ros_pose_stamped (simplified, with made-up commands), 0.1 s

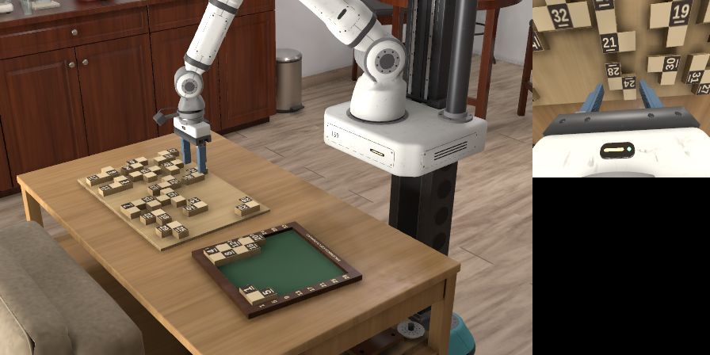R 498 -230 51, 0 1 -100, -2 -100 -1, 64. Base. Camera 1389 1277 835, -54 -72 -43, -80 60 -2
pose: {position: {x: 0.4984, y: -0.2303, z: 0.0506}, orientation: {x: -1.000, y: 0.008, z: -0.001, w: 0.005}}
gripper: {position: 0.0645}
base: {forward: 0.0000, left: 0.0000, turn_left: 0.000}

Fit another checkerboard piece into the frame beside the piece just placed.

pose: {position: {x: 0.4983, y: -0.2325, z: 0.0503}, orientation: {x: -1.000, y: 0.008, z: 0.000, w: 0.002}}
base: {forward: 0.0002, left: 0.0000, turn_left: 0.000}
